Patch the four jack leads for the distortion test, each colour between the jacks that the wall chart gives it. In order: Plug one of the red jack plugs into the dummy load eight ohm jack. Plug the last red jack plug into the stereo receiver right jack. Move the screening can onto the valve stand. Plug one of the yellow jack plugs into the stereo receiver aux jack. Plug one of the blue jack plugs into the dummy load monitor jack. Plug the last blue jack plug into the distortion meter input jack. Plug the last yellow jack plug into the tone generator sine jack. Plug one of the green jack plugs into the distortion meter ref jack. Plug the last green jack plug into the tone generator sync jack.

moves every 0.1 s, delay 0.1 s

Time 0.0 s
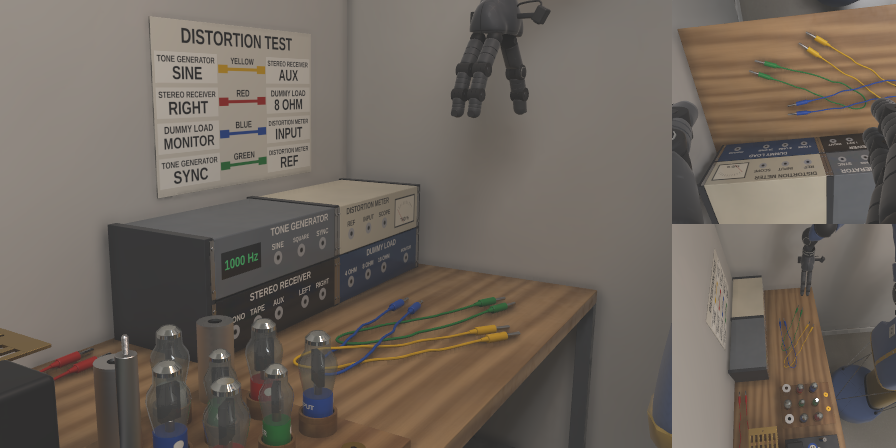C511 R566508550501600500433501425152t500408677i515590678m485590678e674394536

R500499498
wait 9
B499504499
B497514497
B494527494
B490540492
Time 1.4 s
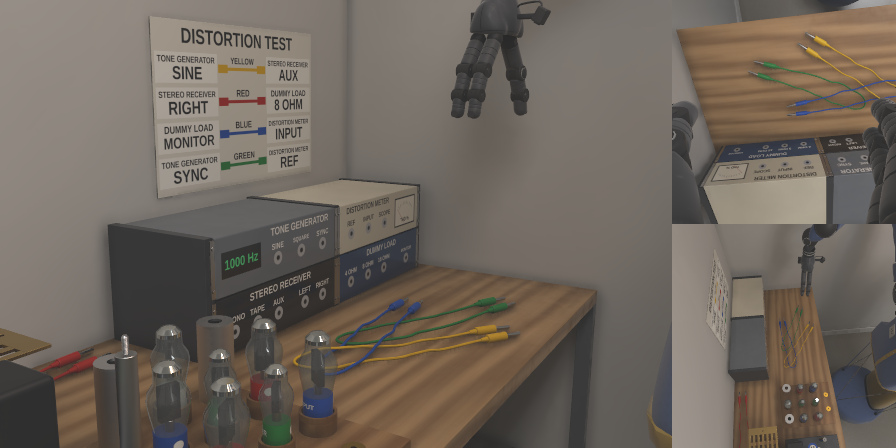C511 R566508548501600500433500426152t500408677i515590678m485590678e674394534

R498496494 B488549490
B487556488
B487559488
B487558488
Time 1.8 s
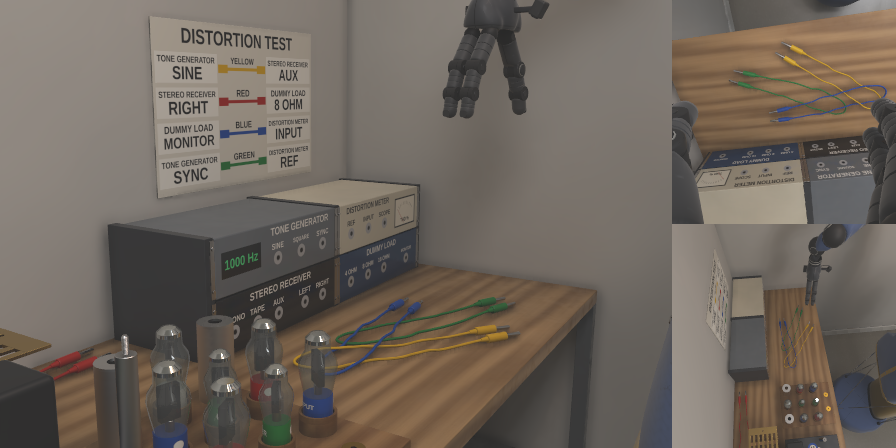C511 R561507533501600500431501427152t500408677i515590678m485590678e668393513

B487553489
B489545490
B492535493
B495523495
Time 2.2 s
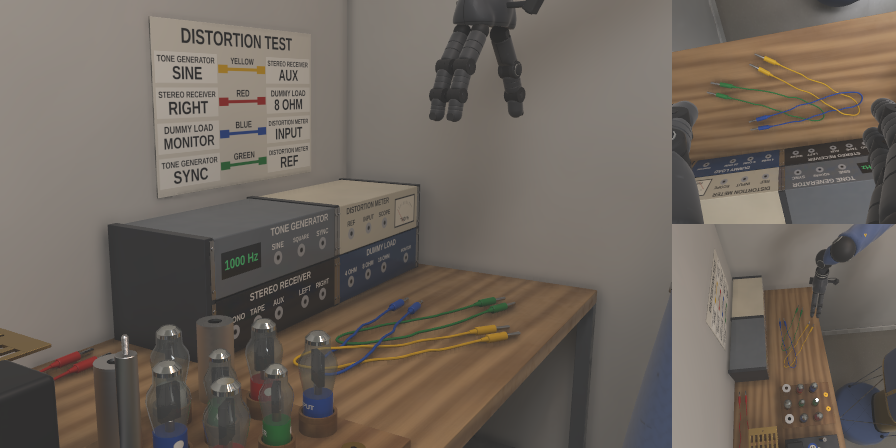C511 R553507512501600500428501430152t500408677i515590678m485590678e661394492

hold
hold
hold
hold
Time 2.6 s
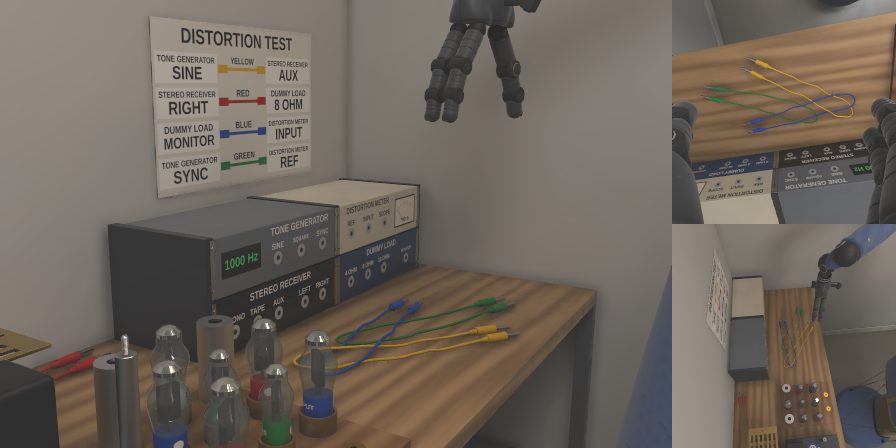C511 R552508508501600500428501431152t500408677i515590678m485590678e659394486

hold
hold
hold
hold
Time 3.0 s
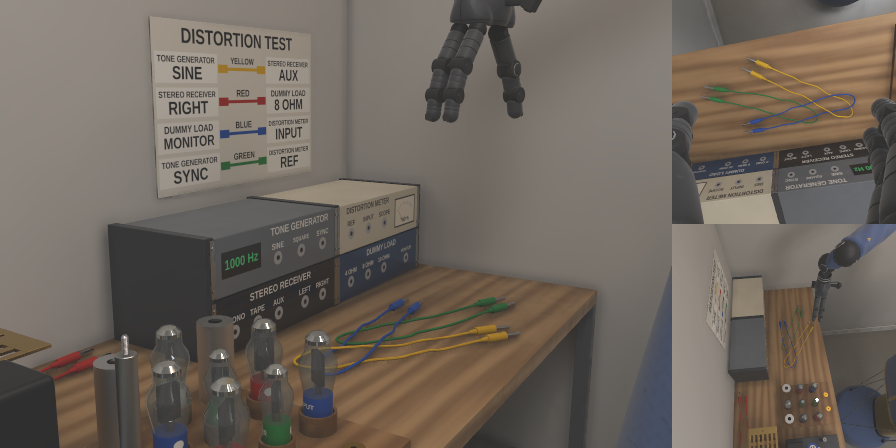C511 R552507507501600500428501431152t500408677i515590678m485590678e659394486

hold
Re499496497
R499498497e496488488
Re494484483
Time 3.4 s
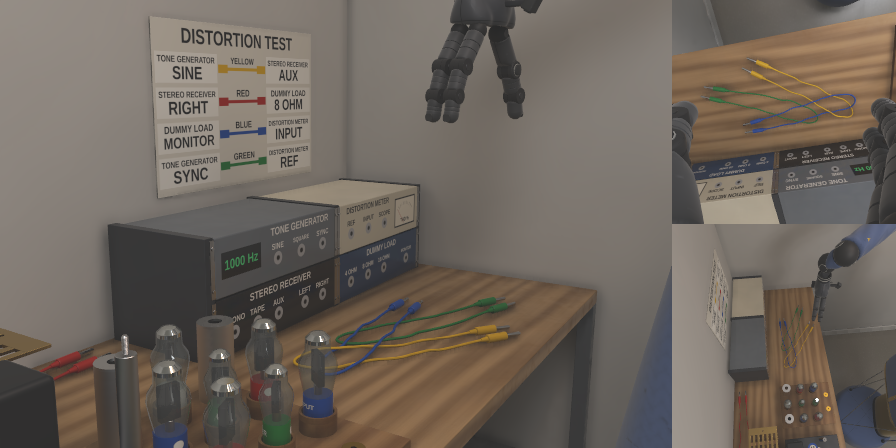C511 R552508508501600500428500431152t500408677i515590678m485590678e659393485

Re494483481
Re493483481
Re493485483
R502498500t500505500i500495500m500495500e496489486
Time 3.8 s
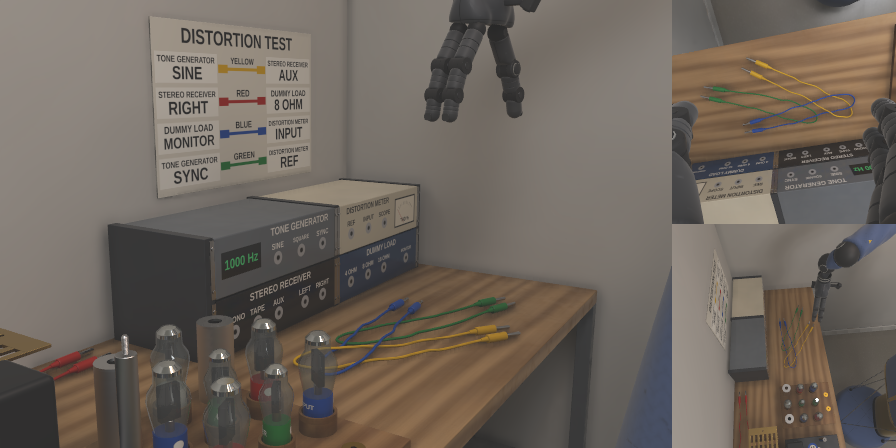C511 R552507507501600500428501431152t500408677i515590678m485590678e655385477

R506497503500500502500t500512500i500488500m500488500e507498494
R512497507499500504500i500489500m500489500e522508502
R521495513498500506500t500510499i500490499m500490499
R529494519497501508500t500507499i500490499m500490499
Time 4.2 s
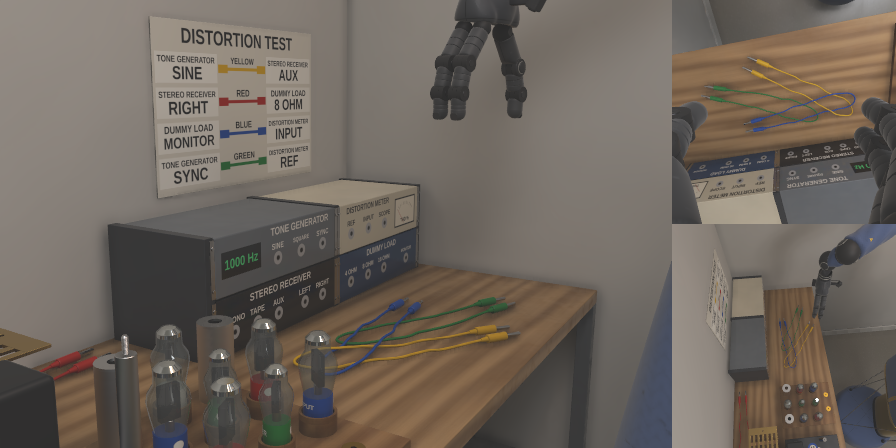C511 R554507509498600499428498431138t500419677i515580679m485580679e658383473

R537493526497502512500t500506500i500489500m500489500
R542495529497503514500t500506500i500488500m500488500
R541499526498504515500t500507500i500487500m500487500
R535503523498504514500t500508500i500488500m500488500
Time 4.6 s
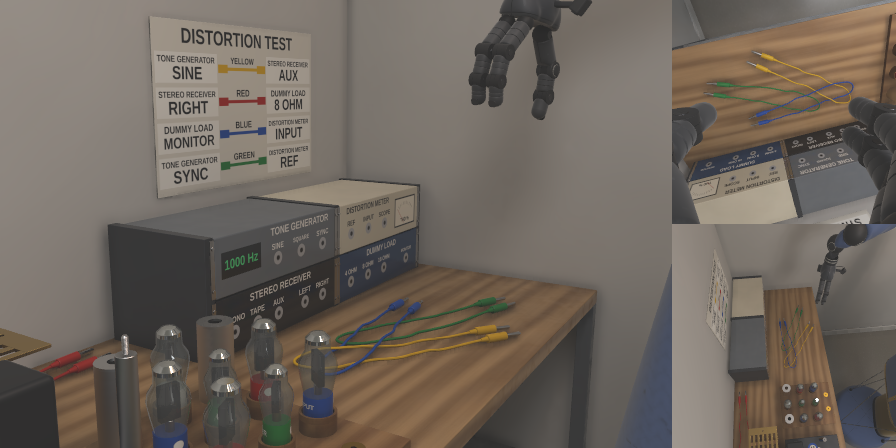C511 R569505521481598494428482433118t500427677i515567678m485567678e686397475

R527508518497504513500t500508500i500488500m500488500e554548501
R519512513497503512500t500508500i500489500m500489500e544545500
R515513510497503512500t500509500i500495500m500495500e541551502
R512515509496503512500t500509500i500496500m500496500e538557505
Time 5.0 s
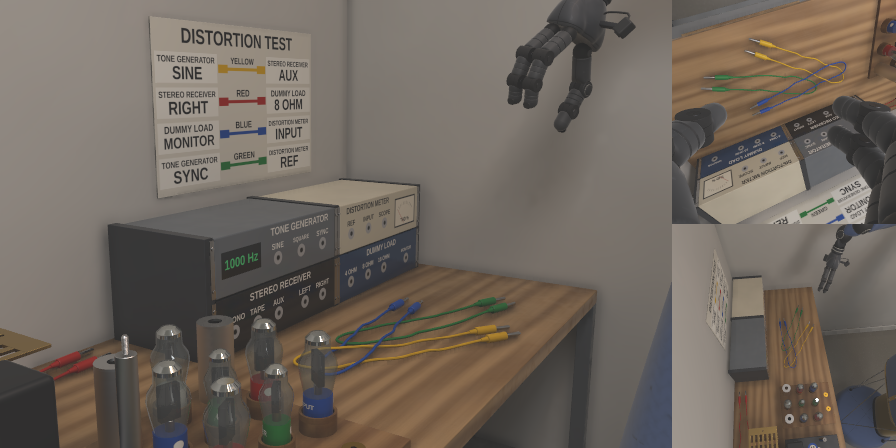C511 R582508530460591492430464439093t500436677i515552678m485552678e711419475

R507517507495503512500t500510500e531556507
R501518505495503511500t500499500
R497518504495502511500t500510499i500489499m500489499
R490521501494502512500t500501500i500499500m500499500
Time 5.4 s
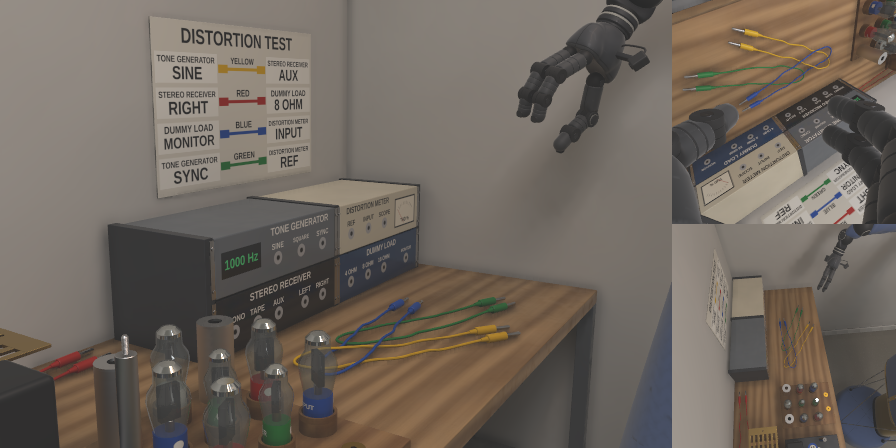C511 R585515534444582487435447445080t500446677i515549678m485549678e725443477

R480526499491503514500t500516498i500490499m500490499
R470528496488503514500t500501500i500505500m500505500
R461527493486502512500
R458522489485501509500t500495501
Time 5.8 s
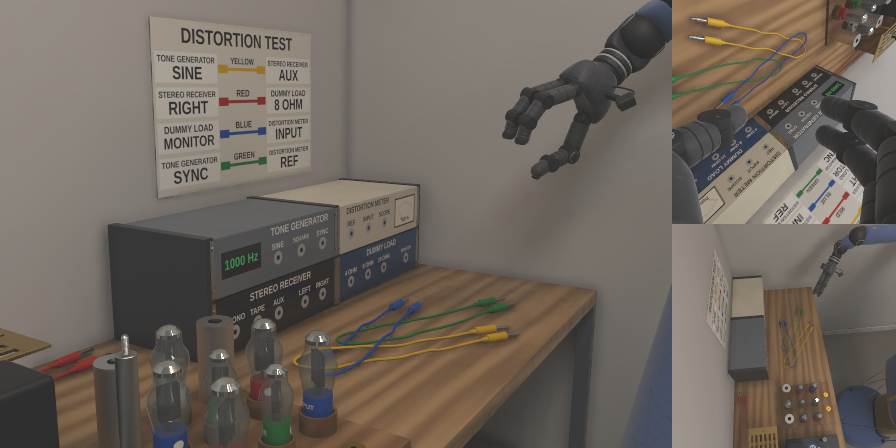C511 R579525534430569481444431454065t500454676i515542677m485542677e730465483

R460516488486501507500
R461511487488501505500
R460508485488500503500
R458507483487499501500
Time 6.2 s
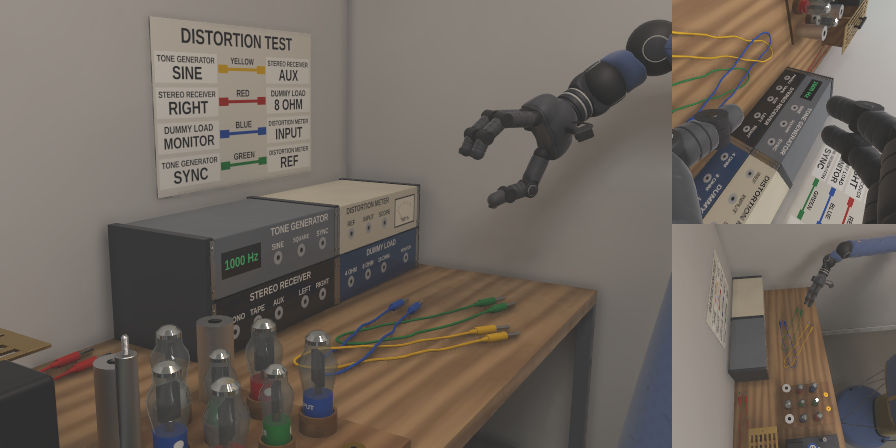C511 R559535529421553468454415474075t500451677i515548678m485548678e723487495

R458505483486499500500
R461502483488499499500
R466501483490499498500
R467500482490499498500
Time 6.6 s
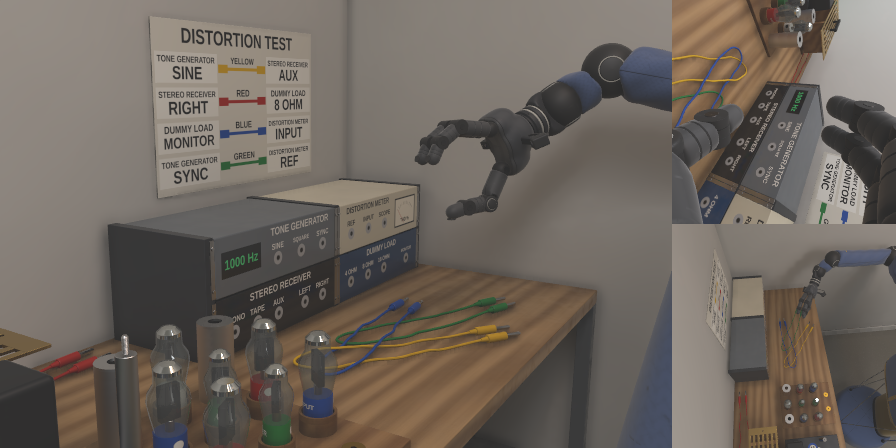C511 R541538523421545457455411490075t500451677i515548678m485548678e707513507

R464499480489498497500
R459498477488498495500
R456497474487498493500
R457496472487497492500
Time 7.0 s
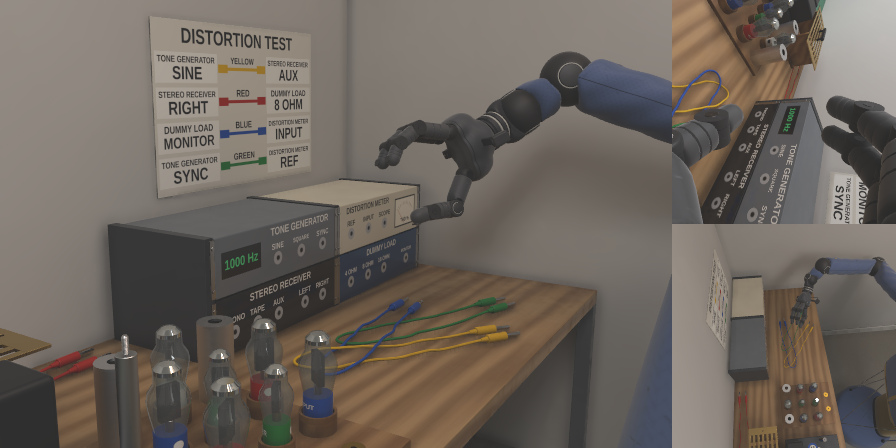C511 R525538514425540448450413505075t500451677i515548678m485548678e688529515

R461495473489497492500
R461495471491498491500e449512514
R459493468491498489500e443508514
R457493464491497487500e437506513
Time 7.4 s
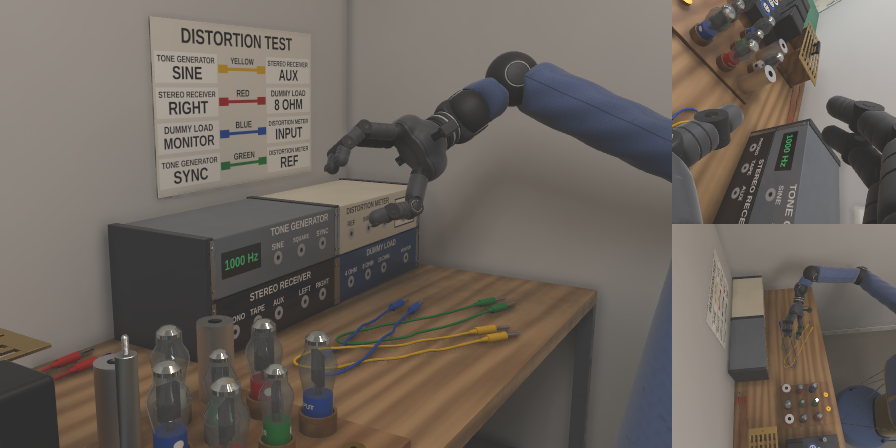C511 R507537503432539438440422517075t500451677i515548678m485548678e664538522

R457493463492497485500
R460493463494498485500
R464493464496498486500
R466494463498499485500
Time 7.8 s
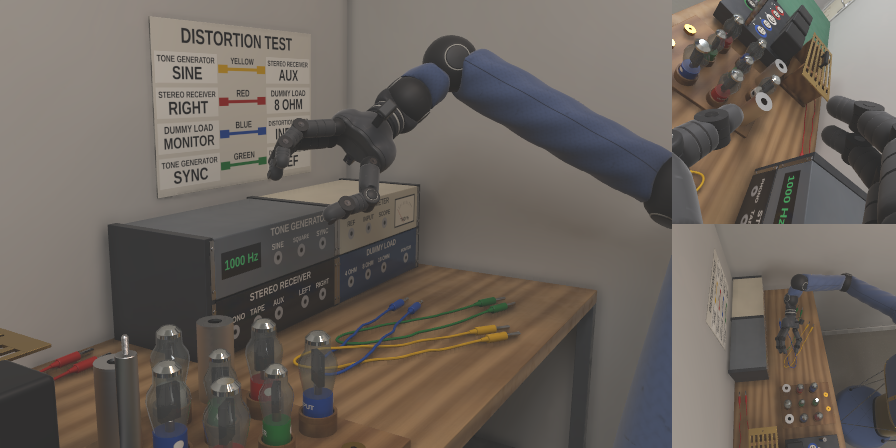C511 R489535488443544430424439524075t500451677i515548678m485548678e635540527

R465495460500499482500
R463496461502500481500
R464497466505502481500
R467499476509505483500e448460500
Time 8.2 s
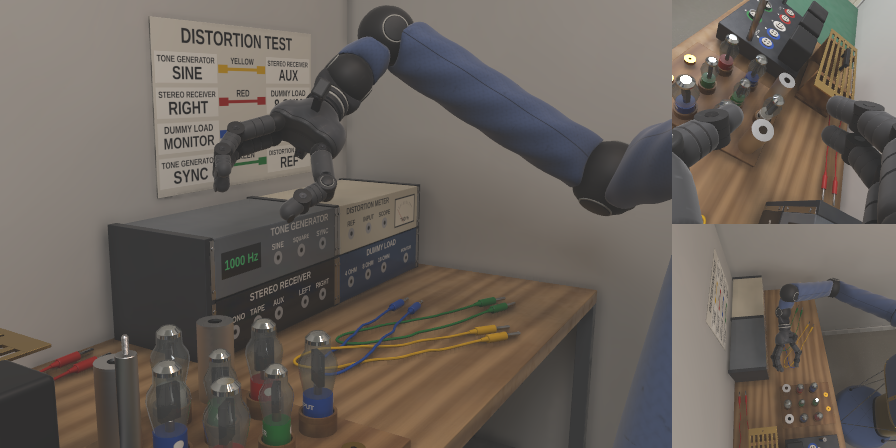C511 R475533474455553428412458524075t500451677i515548678m485548678e606533529

R468500488513507486500e460446502
R469501497515508488500e462440500
R468501500516508488500e462437495
R468502504517508490500
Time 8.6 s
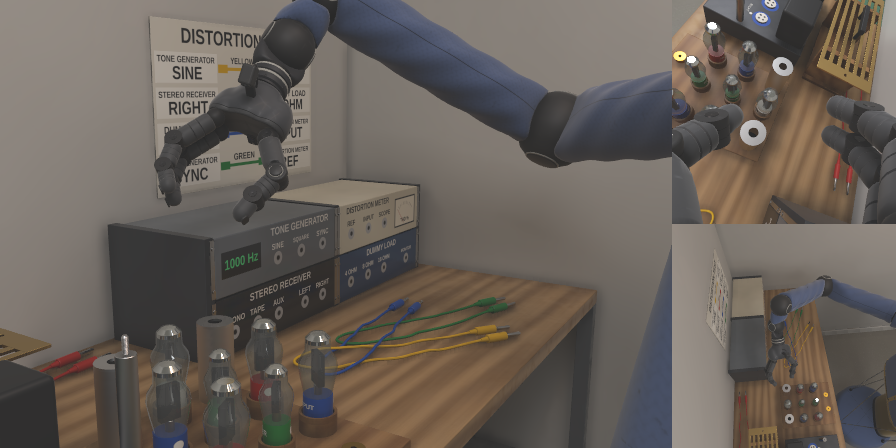C511 R461535466465572440406477526075t500451677i515548678m485548678e585512528

R469503507518507491500e465434488
R469504509517506490500e463429482
R467504512518507489500e455426472
R466506512518507488500e450434464
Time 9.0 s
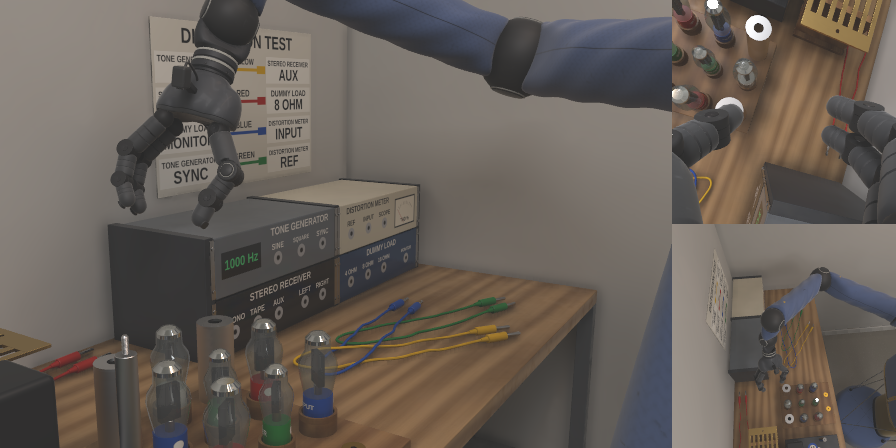C511 R445537470475590464406487532075t500451677i515548678m485548678e568483523

R467513512517507489500e447447458
R468517512515506489500e446457453
R470524512513506490500e446467450
R472533512511506491500e452476451
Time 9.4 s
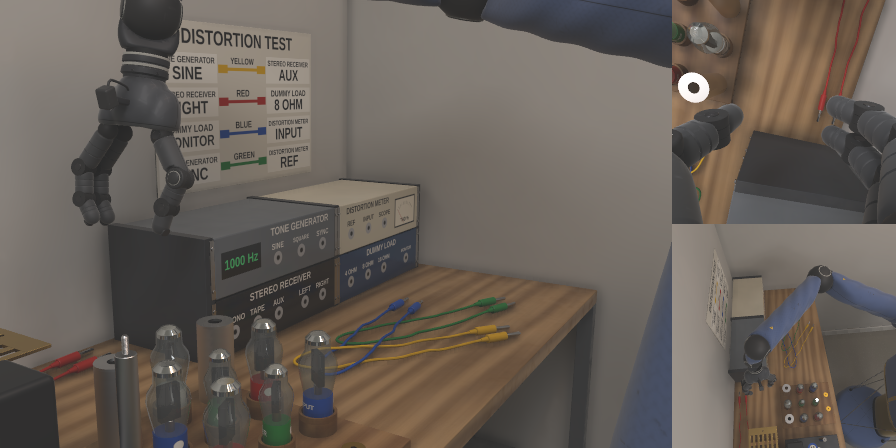C511 R431543477490599488408496539075t500451677i515548678m485548678e546459505

R478542510509505494500e459487458
R485546507505504497500e472496471
R490545505502503500500e482505484
R493540504e488517495
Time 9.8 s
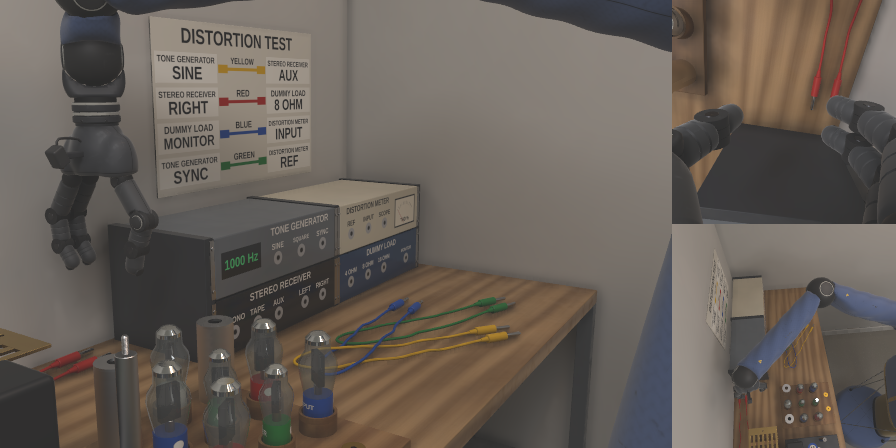C511 R422560482501600500411501546075t500451677i515548678m485548678e529451487

R495534502e491522500
R497524500
R498513498
hold
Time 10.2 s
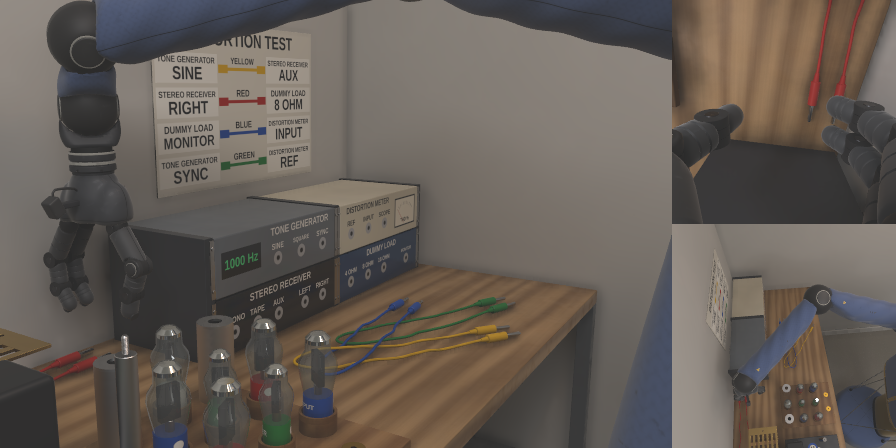C511 R419574484501600500412500547075t500451677i515548678m485548678e525456486

R500500498
hold
hold
hold
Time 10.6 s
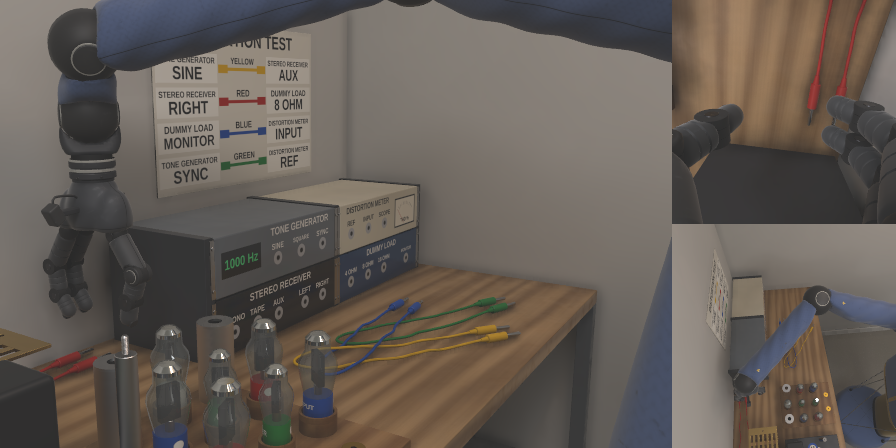C511 R419576484500600500412500547075t500451677i515548678m485548678e525458487

hold
R500498497
R500498496
R500498497
hold
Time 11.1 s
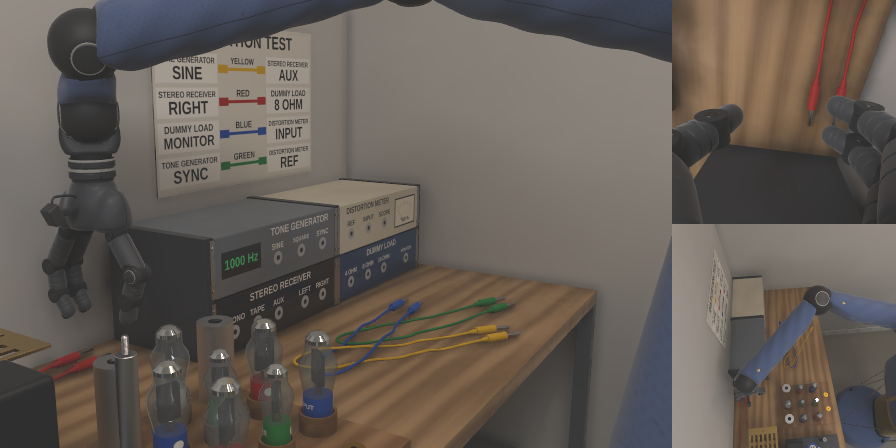C511 R419576483500600500412500547075t500451677i515548678m485548678e525457486

hold
R498505498
R496512498
R493521498
R491527498500501500500
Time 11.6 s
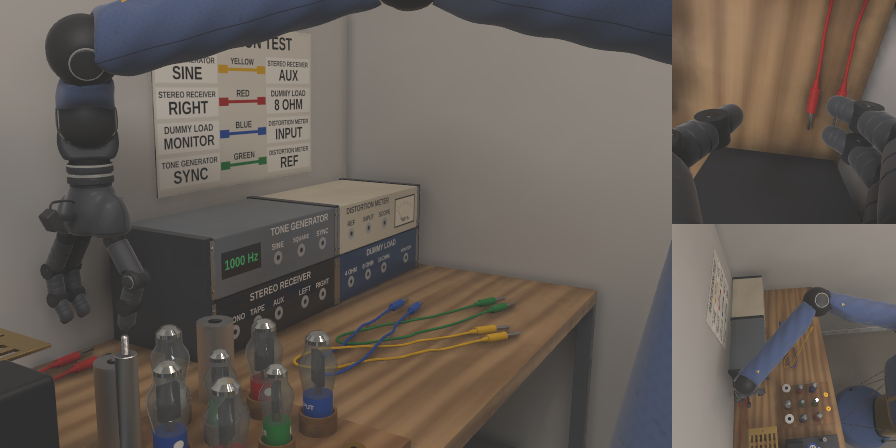C511 R418578483500600500412500547075t500451677i515548678m485548678e524460486

R493528498e488522493
R495525499
R498519499
R500515498
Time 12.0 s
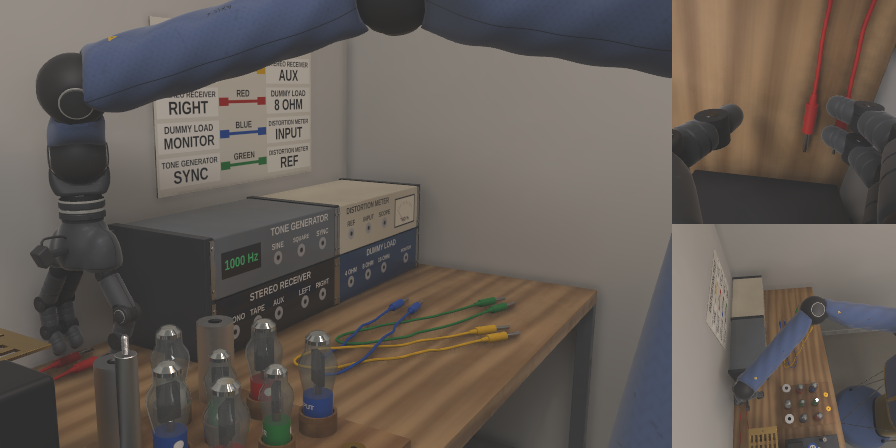C511 R415591483500600500412501548075t500451677i515548678m485548678e519468484

R504511496
R507507494
R510502493
R512500492
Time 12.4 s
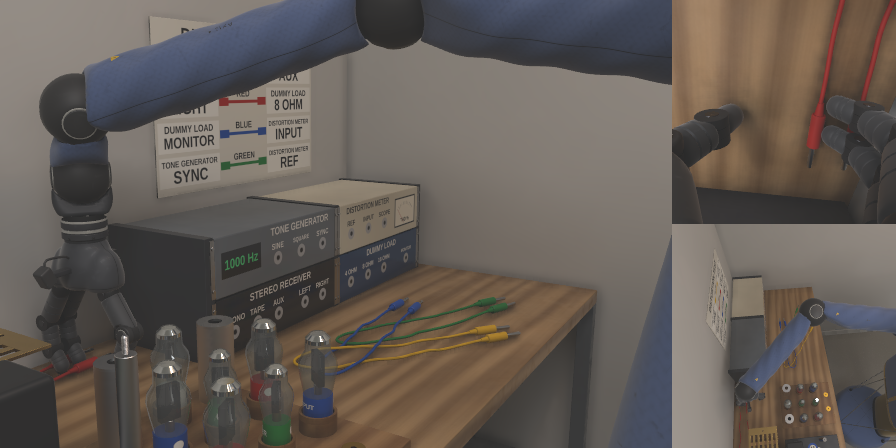C511 R416596482500600500412500548075t500451677i515548678m485548678e520471485

R512499492m500500501
R510499493
R505499495
Rm500499500
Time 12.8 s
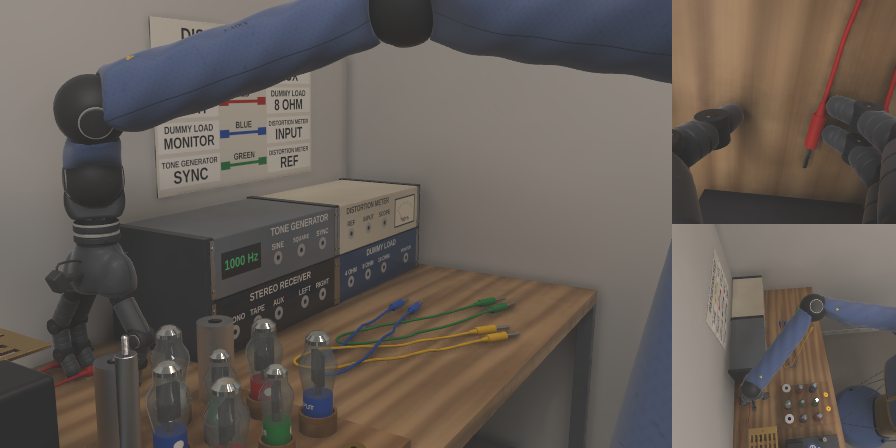C511 R421596479500600500412500548075t500451677i515548678m485549678e523470489

hold
hold
R498499500t500507492i500490487m500492491
R495499502500501500500t500511486i500486482m500488485e492504493
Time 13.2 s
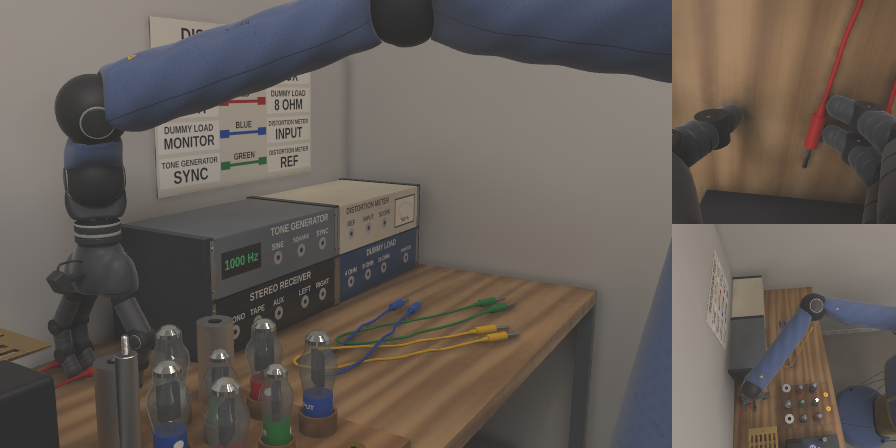C511 R421596479500600500412500548075t500450677i515548678m485549678e523470489

R492499503500502500500t500513484i500487485m500487484e491503491
R491499504500502500500t500511489i500489493m500489490
R493502503500502500500i500490498m500489495
R494504503i500494499m500490498
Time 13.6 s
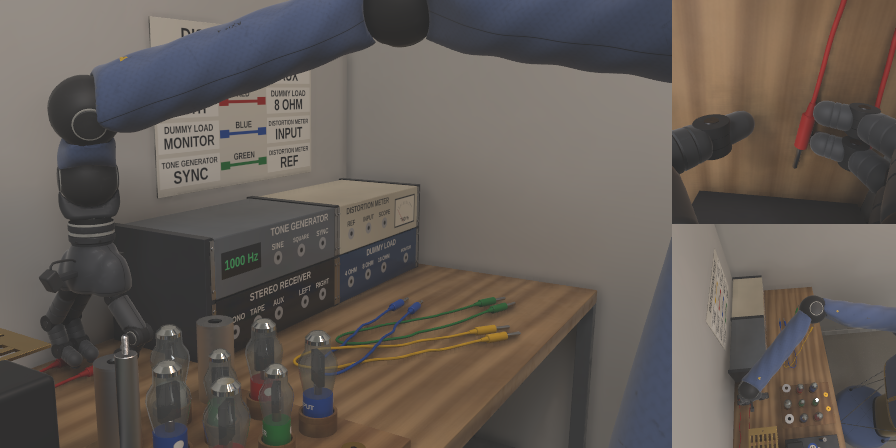C511 R419597480500600500413500549048t500463662i515533661m485535663e521471487

R495505503500501500500t500502499i500495499m500494499
R495506502t500505500i500496500m500495500
R495506501500501500500t500507500
R495506501t500504499i500500499m500499499
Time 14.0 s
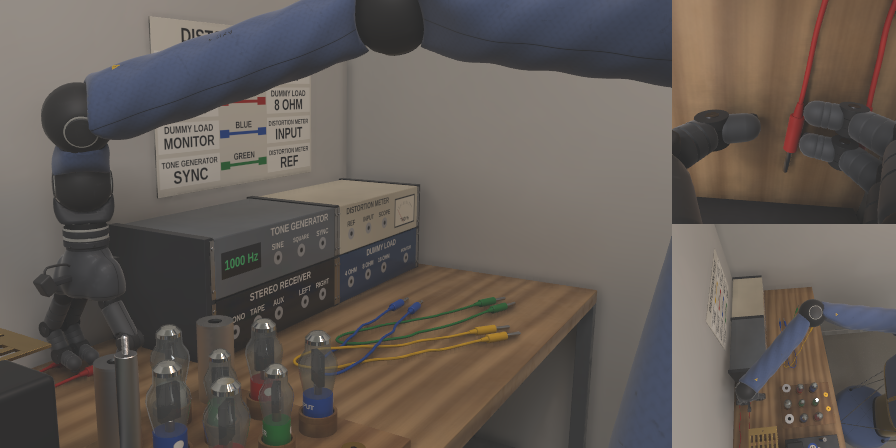C511 R416599482500600499414501551032t500470658i515524660m485524660e519474485

R496504501501501501500t500509496i500494497m500493497
R497503501t500499500i500499500m500499500
Rt500505498i500494498m500494498
Rt500499502i500502502m500503502
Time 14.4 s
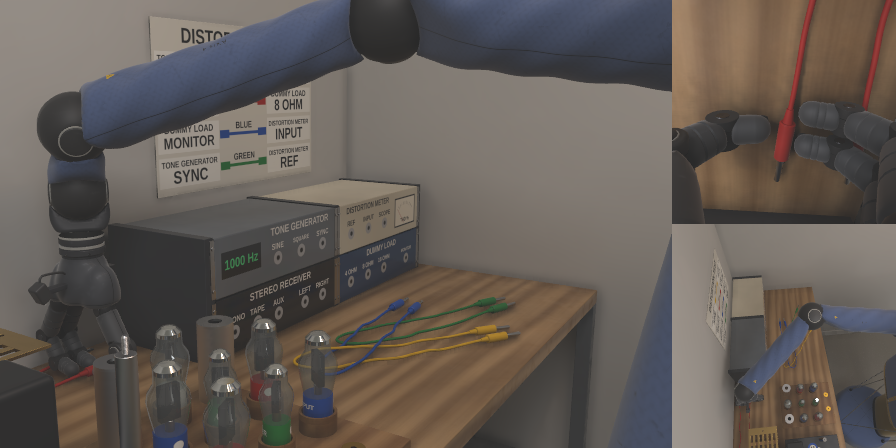C511 R414602483500600500415500552019t500478656i515520658m485519658e517476484

hold
Rt500498502
Rt500503501i500497501m500497501
Rt500504501
Rt500505501i500496501m500496501
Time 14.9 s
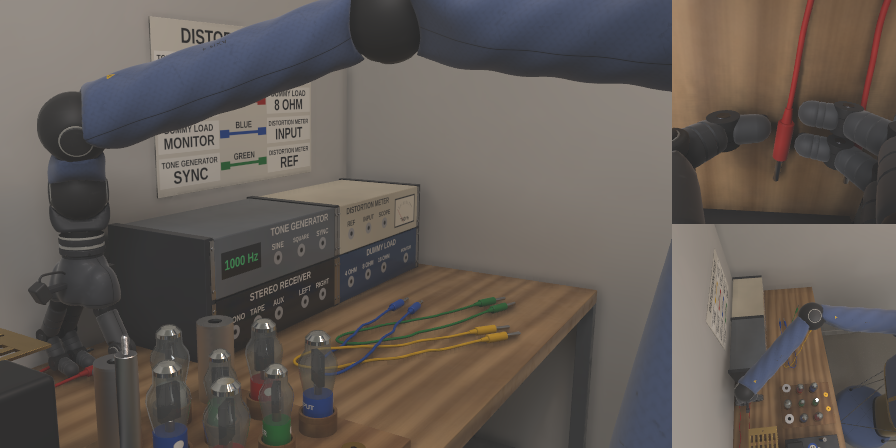C511 R414602483500600500415500552020t500478658i515521659m485520660e517476484

Ri500495500m500495500
Rt500503500i500495500m500495500
Rt500503500i500495500m500495500
Rt500500501i500495500m500500501
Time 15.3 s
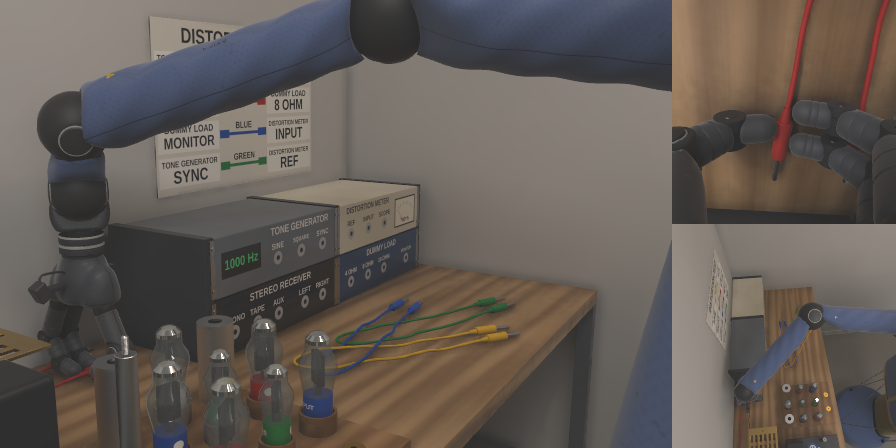C511 R414601483500600500415500552010t500482658i515516660m485515660e517476484

Rt500501499i500498499m500498499
Rt500508496i500494497m500493497
Rt500513492i500489494m500488494
R501499498t500514492i500488494m500487494
